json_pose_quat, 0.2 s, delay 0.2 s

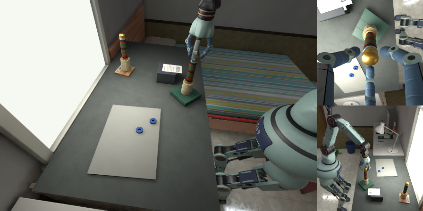R 414 -165 249, 0 0 -100, -79 61 0, 41, tips 0 -29 147, 25 14 147, -25 14 147. Base. Camera 445 460 573, 12 -66 -74, -97 -24 5
{"arm": {"position": [0.414, -0.165, 0.249], "rotation": [0.002, -0.440, 0.898, -0.001], "gripper": 0.041, "thumb": [0.000, -0.029, 0.147], "index": [0.025, 0.014, 0.147], "middle": [-0.025, 0.014, 0.147]}, "base": [0.000, 0.000, 0.000]}

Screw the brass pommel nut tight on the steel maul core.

{"arm": {"position": [0.413, -0.165, 0.249], "rotation": [0.002, -0.438, 0.899, -0.001], "gripper": 0.028, "thumb": [0.000, -0.022, 0.147], "index": [0.020, 0.011, 0.147], "middle": [-0.020, 0.011, 0.147]}}
